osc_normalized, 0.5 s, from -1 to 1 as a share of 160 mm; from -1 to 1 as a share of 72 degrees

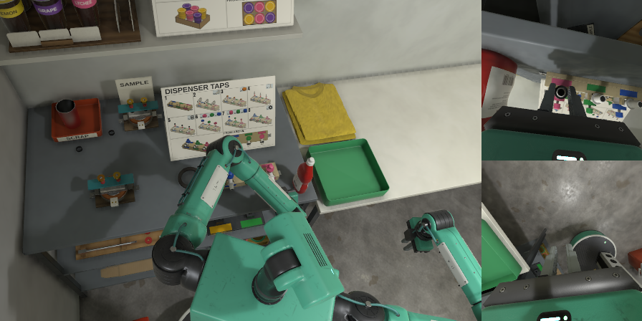R 452 -479 167, -1 1 -100, -95 -30 0, 17. L 594 26 43, 74 44 -51, -51 86 0, 24. Base. Camera -205 86 1453, 53 6 -85, 28 -96 10

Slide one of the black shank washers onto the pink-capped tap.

[0.000, 0.000, 0.000, 0.000, 0.000, 0.000, 0.69, 0.061, 0.039, 0.004, -0.008, 0.005, -0.001, 0.72, 0.000, 0.000, 0.000]
